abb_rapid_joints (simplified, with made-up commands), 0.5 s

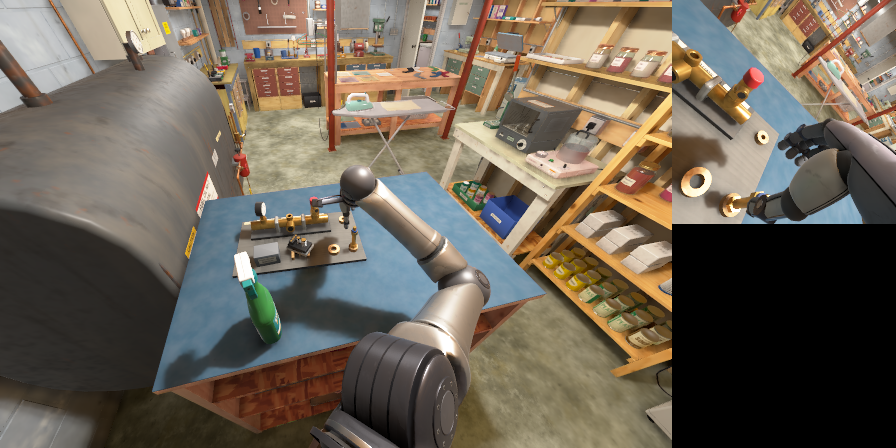R joints 146 119 61 119 -134 -99 49, 340 -502 142, 1 0 -100, 56 -83 1, 56, tips 13 5 105, 18 74 106, 3 73 105, -11 74 102. Torso joints 808. Base. Head -57 43. Camera 96 -70 577, 39 -61 -69, -84 -54 0
MoveAbsJ [146.4,118.9,61.2,119.1,-133.6,-98.6,48.7], v10, fine, tool0;
g_MoveTo 56.4;
Set_thumb [12.5,4.5,104.7];
Set_index [18.2,73.7,105.5];
Set_middle [3.4,73.4,104.8];
Set_ring [-10.6,73.9,102.0];
Set_torso [808.0];
Set_base [0.0,0.0,0.0];
Set_head [-57.4,43.2];

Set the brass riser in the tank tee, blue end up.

MoveAbsJ [144.3,125.0,65.8,120.9,-133.6,-97.4,42.1], v60, fine, tool0;
g_MoveTo 56.2;
Set_thumb [12.0,4.9,105.0];
Set_index [18.7,74.6,105.5];
Set_middle [3.0,74.3,104.8];
Set_base [-0.2,0.0,0.0];
Set_head [-57.3,43.2];
